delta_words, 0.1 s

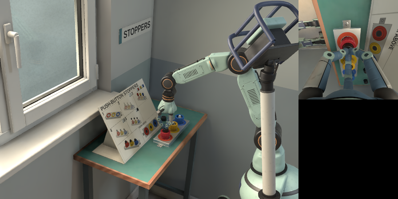R 133 907 1534, 0 100 0, -49 0 87, 0, tips 0 -6 146, 6 3 146, -6 4 146. Base. Camera 997, 2 44 90, 100 -5 0

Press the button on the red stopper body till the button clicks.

R down 9 tipright 1t500509495i487493493m512492493 B500500500
